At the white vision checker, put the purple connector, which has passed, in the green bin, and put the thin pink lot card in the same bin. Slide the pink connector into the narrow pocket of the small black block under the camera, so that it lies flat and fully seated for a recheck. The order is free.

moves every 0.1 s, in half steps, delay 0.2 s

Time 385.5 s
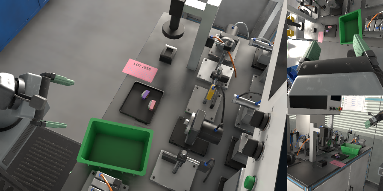C558 R467647332578561517490538408094e371614387

hold
R507502505501500496500
R518506513501500490494
R537514526503502480500
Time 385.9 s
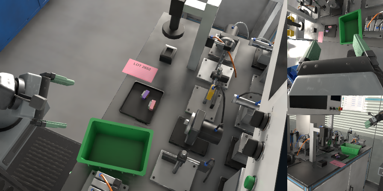C558 R467647333578560517490538408094e371614387

R559520539504504470488
R574528549504506470500
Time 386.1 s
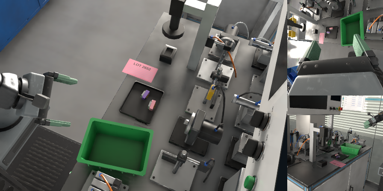C558 R470648335581556517492539408094e371614387

R579536554502510476486
R577542556498512486500
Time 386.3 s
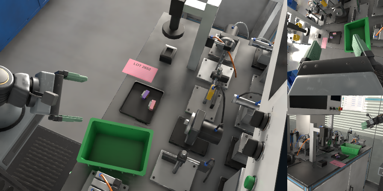C558 R477650340587546517496541409086e369614385

R572548559497512495495
R568554559495512505500
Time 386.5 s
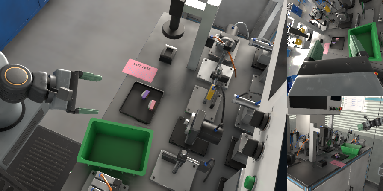C558 R484653344591540514496542409077e369613380

R564560560494512515496
R560566561491512523500
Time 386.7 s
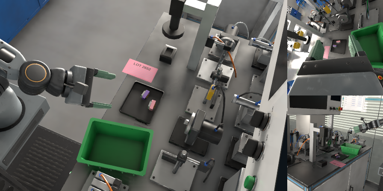C558 R492659351592538510493541409072e371612375

R555570563490512527496
R549574562488514529500
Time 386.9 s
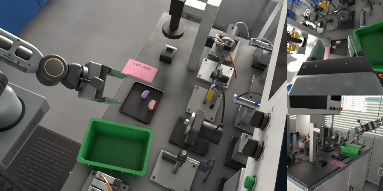C558 R501667359589545503484538409068e378610370

R544576561486514526496
R540578560484514526500
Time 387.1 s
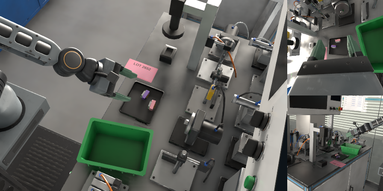C558 R507675366584555497476532408064e386609368

R534580560483514530500
R528580559485514532500
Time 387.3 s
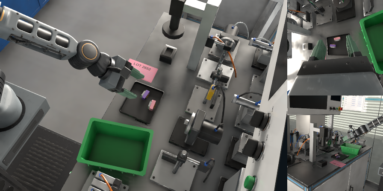C558 R511683372577562489468524408060e397610369

R522576554489512533497
R516560543492508527500
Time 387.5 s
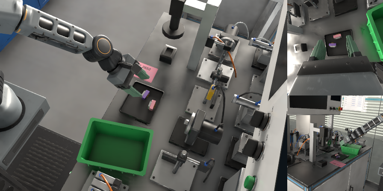C558 R515693379568570480460513409060e408612372

R510540530495506519500
R504518515499504510500
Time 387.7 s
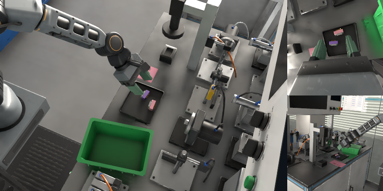C558 R517701385558577475455505411057e418615376

R501506504
R502500500500500500500
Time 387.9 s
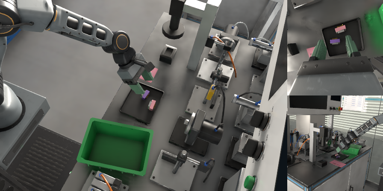C558 R518704387554580472453501412057e423618379

hold
hold
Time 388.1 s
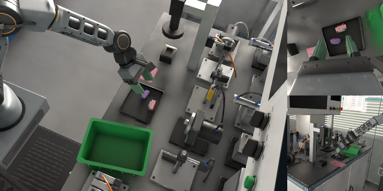C558 R518705388552580472453500412057e424619379

hold
R504506499
R508516497500500500496
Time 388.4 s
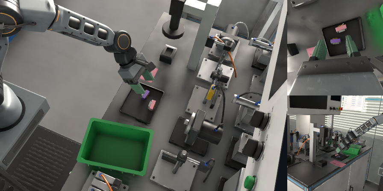C558 R518705388552580472453500412057e424619379

R517532494
R521542495
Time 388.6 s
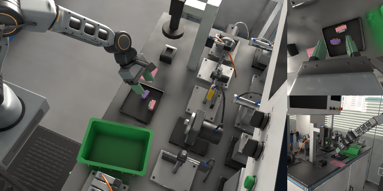C558 R519706388553580472453500412057e424619379

R517544496
R510538498
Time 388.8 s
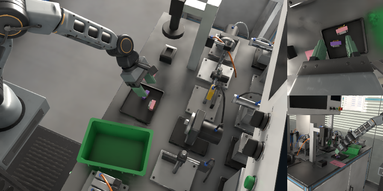C558 R521710387552580472453500412053e427621380

R504528499
R500520500
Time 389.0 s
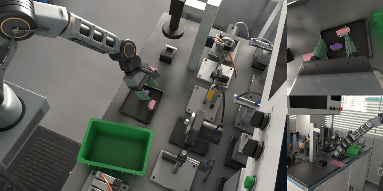C558 R522713387552580472453500412053e431623380

R500510502
R500504500
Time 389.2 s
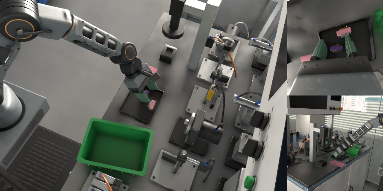C558 R523717387552580472453500412053e433624381

hold
R500500500500500500479
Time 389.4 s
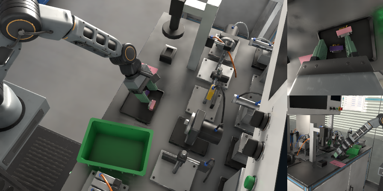C558 R523718387552580472453500412053e433625381

hold
hold
hold
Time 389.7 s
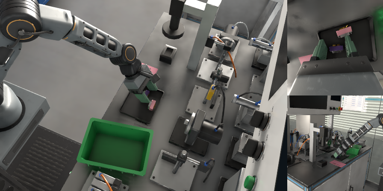C558 R523718387552580472453500412053e433625381

hold
hold
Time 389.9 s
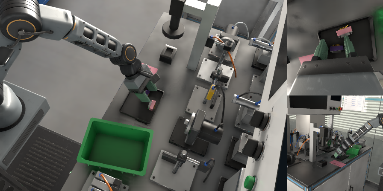C558 R523718387552580472453500412043e433625381

hold
hold
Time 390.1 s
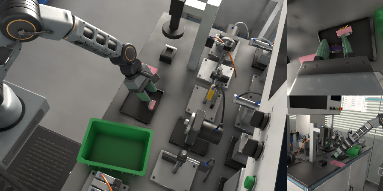C558 R523718387552580472453500412038e433625381

R500486500500500500490
R498470498
R492450483502506500500
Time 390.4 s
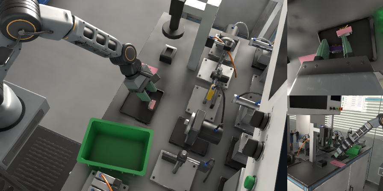C558 R523718387552580472453500412038e433625381

R485436465504514503500
R476430444507522507500
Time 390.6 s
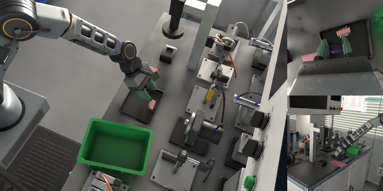C558 R523714386552580472452500412038e432624381

R470434429509528509500
R466446418509532507500
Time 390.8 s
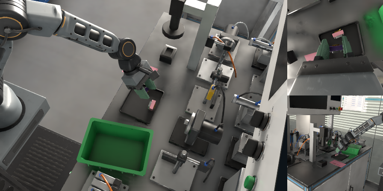C558 R521706381549582470447501415038e428621378

R463460412509532507500
R459478407509530509500
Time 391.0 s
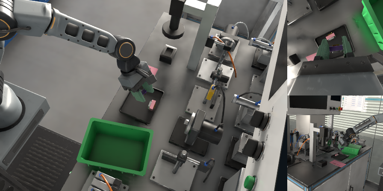C558 R518701375545584469440502420038e423618375

R458494403509530509500
R458502401507530507500
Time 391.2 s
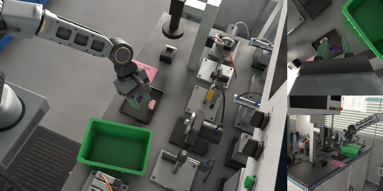C558 R513695363537587467429504430038e419616372

R458506403507528507500
R458508403509528507500
